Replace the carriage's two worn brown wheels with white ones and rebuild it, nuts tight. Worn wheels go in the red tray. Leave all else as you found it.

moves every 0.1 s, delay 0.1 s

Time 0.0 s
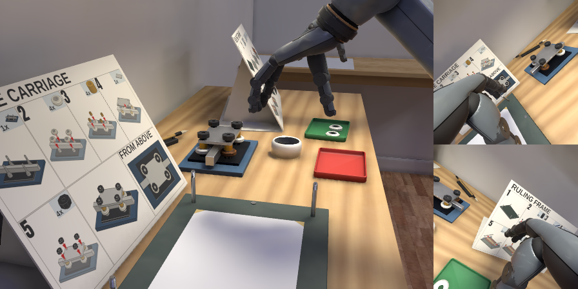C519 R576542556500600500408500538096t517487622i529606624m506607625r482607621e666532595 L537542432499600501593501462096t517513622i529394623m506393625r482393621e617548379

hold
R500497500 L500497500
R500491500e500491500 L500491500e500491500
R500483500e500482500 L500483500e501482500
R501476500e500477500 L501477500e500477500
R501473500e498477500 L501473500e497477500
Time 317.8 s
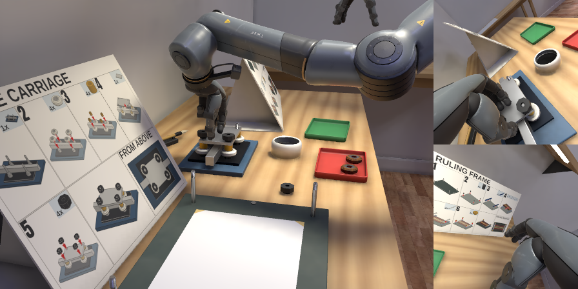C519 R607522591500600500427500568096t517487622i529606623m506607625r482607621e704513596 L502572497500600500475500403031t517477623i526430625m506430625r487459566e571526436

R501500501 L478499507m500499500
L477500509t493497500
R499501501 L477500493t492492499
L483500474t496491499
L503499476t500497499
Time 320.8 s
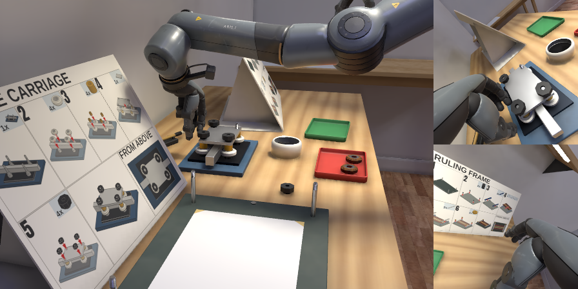C519 R608522592501600500427501568096t517487622i529606623m506607625r482607621e705513596 L490573493501600500475500403031t515476623i526427625m506430624r487459566e565519441

L533501488t502501500i500504500
R500499498 L530501485
L518501496i500503500
R499500499 L505501510m500508499
L500501512i500499500m500506499
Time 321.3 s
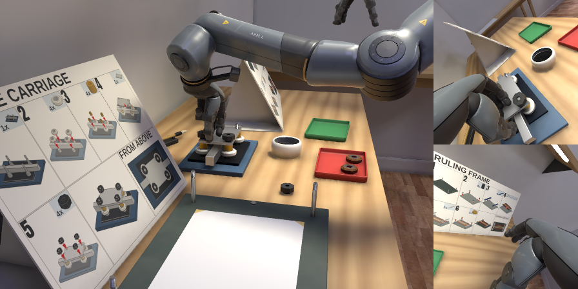C519 R608522591500600500427500568096t517487622i529606623m506607625r482607621e705513596 L503572490500600500475500403032t517477623i526430625m506427625r487459567e573527431

R500501501 L500501507i500499500
R502500501 L501499504m500499500
hold
L499500500
L489501502
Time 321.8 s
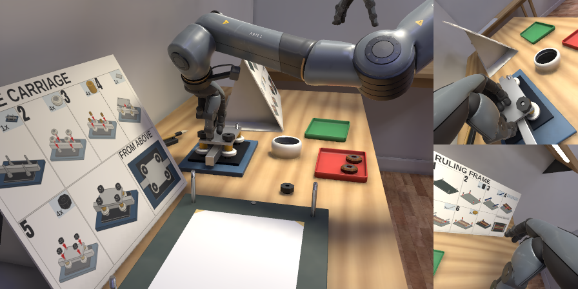C519 R608522591500600500427500568096t517487622i529606623m506607625r482607621e705513596 L503572493500600500475500403031t517477623i526429625m506430625r487459567e572527432

L481501504
L485500504
hold
hold
hold
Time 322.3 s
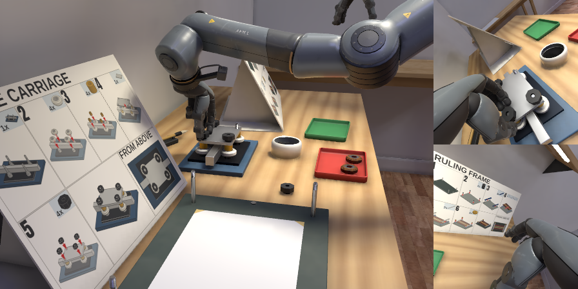C519 R608522591500600500427500568096t517487622i529606623m506607625r482607621e705513596 L497573494501600500474500403031t517477623i526429625m506429625r487459567e568523438

hold
hold
L488500499
L477499496
L480498492i500501500
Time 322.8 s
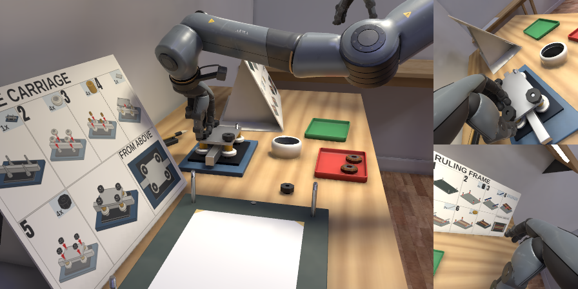C519 R608522591500600500427500568096t517487622i529606623m506607625r482607621e705513596 L494573494501600500475500403032t517477623i526428625m506429625r487459567e565519442

L491500489
L510500493
L526500496i500504499
R501499498 L535501489
L532500486i499509498
